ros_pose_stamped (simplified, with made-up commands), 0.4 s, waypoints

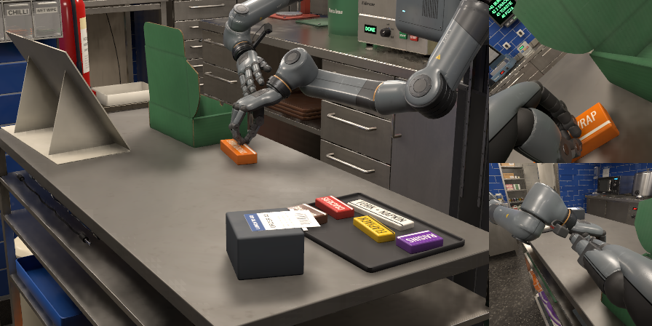R 427 -238 950, -47 45 -76, 58 81 12, 28, tips 58 103 74, 33 142 97, 6 153 101, -21 140 102. L 568 -49 880, 20 2 -98, -98 -7 -20, 0, tips 17 -37 122, 24 -53 123, 6 -55 124, -15 -68 121. Base. Camera 1140 1725 1404, -29 -91 -30, -95 31 -1
right_pose: {position: {x: 0.4271, y: -0.2380, z: 0.9499}, orientation: {x: -0.269, y: -0.899, z: -0.159, w: 0.308}}
right_gripper: {position: 0.0276}
right_thumb: {thumb_x: 0.0583, thumb_y: 0.1033, thumb_z: 0.0738}
right_index: {index_x: 0.0333, index_y: 0.1422, index_z: 0.0967}
right_middle: {middle_x: 0.0056, middle_y: 0.1527, middle_z: 0.1013}
right_ring: {ring_x: -0.0214, ring_y: 0.1405, ring_z: 0.1018}
left_pose: {position: {x: 0.5683, y: -0.0494, z: 0.8796}, orientation: {x: -0.730, y: 0.676, z: -0.064, w: 0.076}}
left_gripper: {position: 0.0001}
left_thumb: {thumb_x: 0.0173, thumb_y: -0.0374, thumb_z: 0.1216}
left_index: {index_x: 0.0241, index_y: -0.0534, index_z: 0.1234}
left_middle: {middle_x: 0.0056, middle_y: -0.0545, middle_z: 0.1238}
left_ring: {ring_x: -0.0145, ring_y: -0.0684, ring_z: 0.1207}
base: {forward: 0.0000, left: 0.0000, turn_left: 0.000}

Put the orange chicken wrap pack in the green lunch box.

right_pose: {position: {x: 0.4715, y: -0.2630, z: 0.9599}, orientation: {x: -0.199, y: -0.951, z: -0.076, w: 0.223}}
right_gripper: {position: 0.0271}
right_thumb: {thumb_x: 0.0581, thumb_y: 0.1037, thumb_z: 0.0740}
right_index: {index_x: 0.0333, index_y: 0.1423, index_z: 0.0966}
right_middle: {middle_x: 0.0056, middle_y: 0.1528, middle_z: 0.1012}
right_ring: {ring_x: -0.0220, ring_y: 0.1429, ring_z: 0.0986}
left_pose: {position: {x: 0.5683, y: -0.0494, z: 0.8996}, orientation: {x: -0.732, y: 0.675, z: -0.060, w: 0.076}}
left_gripper: {position: 0.0523}
left_thumb: {thumb_x: 0.0163, thumb_y: -0.0086, thumb_z: 0.1237}
left_index: {index_x: 0.0267, index_y: -0.0834, index_z: 0.1251}
left_middle: {middle_x: 0.0056, middle_y: -0.0835, middle_z: 0.1255}
left_ring: {ring_x: -0.0161, ring_y: -0.0846, ring_z: 0.1214}
base: {forward: -0.0001, left: 0.0000, turn_left: 0.000}
